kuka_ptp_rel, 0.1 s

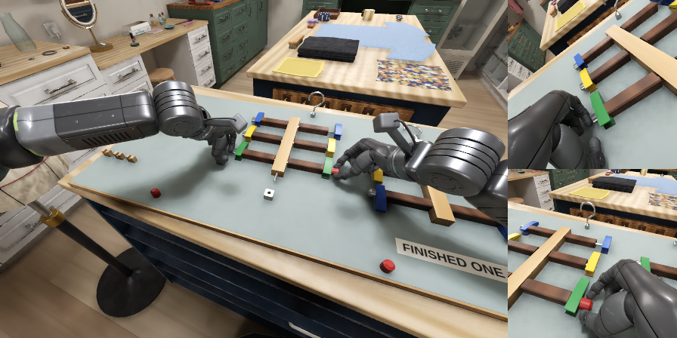R joints 73 53 -56 123 54 -71 86, 519 -132 32, 10 53 -84, 98 -19 -1, 9, tips 16 30 124, 17 62 126, 7 46 63, -10 43 56, -22 41 51. L joints 109 46 -96 109 67 -65 61, 550 145 16, -1 -5 -100, -99 17 0, 8, tips 18 -31 107, 18 -64 108, 7 -44 74, -10 -40 66, -22 -39 59. Torso joints 186. Base. Camera 159 12 389, 69 11 -72, 14 -99 -2

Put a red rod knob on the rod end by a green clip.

R: PTP_REL {A1 1.05, A2 -0.50, A3 -0.55, A4 -0.35, A5 0.18, A6 -1.86, A7 -0.78}
R: GRIP(10.7)
L: GRIP(8.1)
